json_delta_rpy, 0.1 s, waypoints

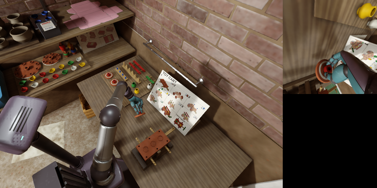R 462 195 889, -18 -89 -41, 68 19 -71, 19, tips 15 29 124, 24 64 125, 6 63 126, -10 43 56, -22 41 51. Base. Camera 164 -252 1865, 34 48 -81, 81 -59 -1

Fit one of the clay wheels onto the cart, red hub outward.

{"arm": {"position": {"x": -5.5, "y": -48.0, "z": 1.6}, "rotation": {"roll": -11.1, "pitch": 7.5, "yaw": 6.1}, "grip": 0.06, "thumb": {"thumb_x": 2.0, "thumb_y": 25.8, "thumb_z": -9.0}, "index": {"index_x": -2.1, "index_y": -13.8, "index_z": -4.1}, "middle": {"middle_x": -0.6, "middle_y": -13.0, "middle_z": -5.4}, "ring": {"ring_x": -0.1, "ring_y": 0.3, "ring_z": -0.3}, "little": {"little_x": 1.1, "little_y": -1.8, "little_z": 1.9}}, "base": {"forward": -0.2, "left": -0.3, "turn_left": 0.0}}
